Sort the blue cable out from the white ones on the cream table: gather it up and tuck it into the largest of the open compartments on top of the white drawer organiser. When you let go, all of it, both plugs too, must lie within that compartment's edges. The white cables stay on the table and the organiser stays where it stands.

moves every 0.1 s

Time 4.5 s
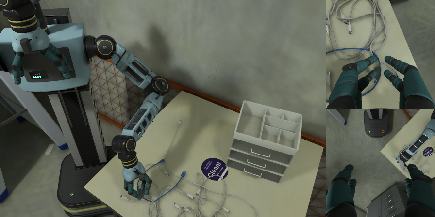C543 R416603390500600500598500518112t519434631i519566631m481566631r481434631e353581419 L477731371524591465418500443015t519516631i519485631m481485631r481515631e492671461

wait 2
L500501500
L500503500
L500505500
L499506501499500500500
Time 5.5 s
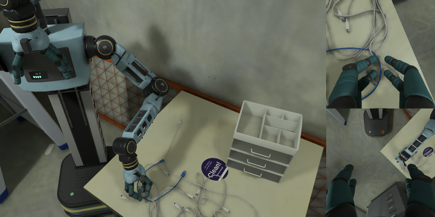C543 R416603390500600500598500518112t519434631i519566631m481566631r481434631e353581419 L477734371524590465418500443015t519516631i519485631m481485631r481515631e491672461

L499506501
L499506501
L499506501
L499499501
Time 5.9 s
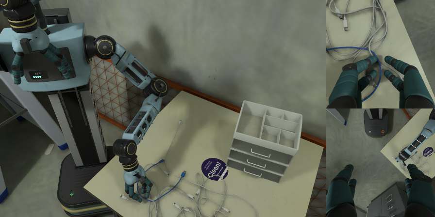C543 R416603390500600500598500518112t519434631i519566631m481566631r481434631e353581419 L477736371524590465418500443015t519516631i519485631m481484631r481515631e491673461

Lr500501500
Lm500499500
hold
Lr500501500
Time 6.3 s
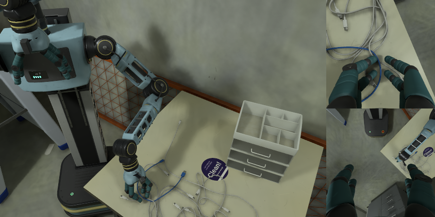C543 R416603390500600500598500518112t519434631i519566631m481566631r481434631e353581419 L477736371524591465418500443015t519516631i519485631m481484631r481516631e491673461

hold
Lt500499500i500502500m500501500r500499500
Lt500495500i500505500m500505500r500495500
hold
Lt500495500i500505500m500505500r500495500
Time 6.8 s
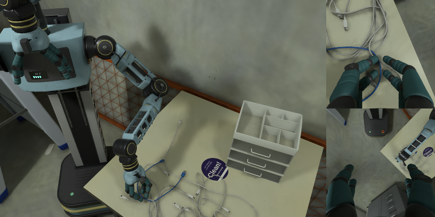C543 R416603390500600500598500518112t519434631i519566631m481566631r481434631e353581419 L477736371524590465418500443007t519512631i519488631m481488631r481512631e491673461

Lt500495500i500505500m500505500r500495500
Lt500495500i500505500m500505500r500495500
Lt500495500i500505500m500505500r500495500
Lt500495500i500506500m500505500r500495500
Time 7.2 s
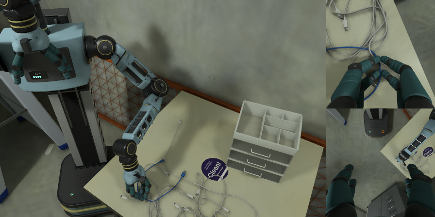C543 R416603390500600500598500518112t519434631i519566631m481566631r481434631e353581419 L477736371524590465418500443000t519507631i519493632m481492632r481509632e491673461

Lt500495500i500506500m500506500r500494500
Lt500494499i500507499m500507499r500493499
Lt500494499m500508499r500492499
Lt500494497i500509496m500508496r500492496
Lt500490495i500515493m500514493r500486493
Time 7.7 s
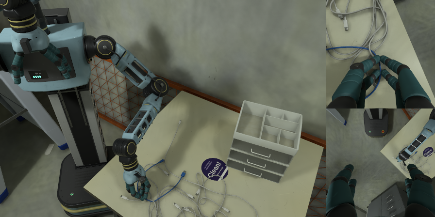C543 R416603390500600500598500518112t519434631i519566631m481566631r481434631e353581419 L477736371524590465418500443000t519505632i519493633m481492633r481508633e491672461

Lt500487493i500521489m500520489r500480489
L500498500t500486493i500523488m500522489r500478489
L499492500
L499482500
